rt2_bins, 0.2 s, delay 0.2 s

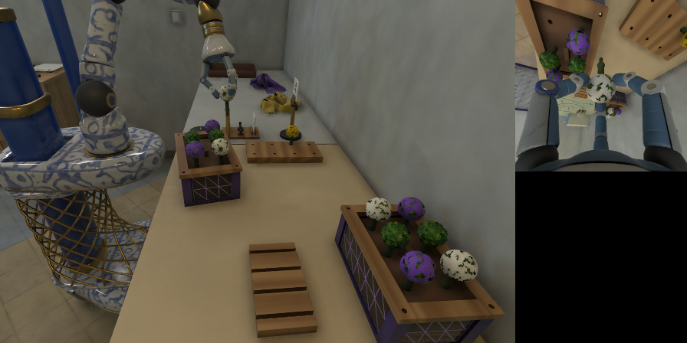R 469 -110 1042, 19 -36 -91, 98 -2 21, 40, tips 0 -27 146, 24 14 146, -25 14 146. Base. Camera 473 -893 1269, 10 84 -54, 99 -10 4

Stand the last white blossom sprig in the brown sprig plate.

0 100 123 114 129 128 121 210 128 128 128 128 128 128 129 129 128 128 128 128
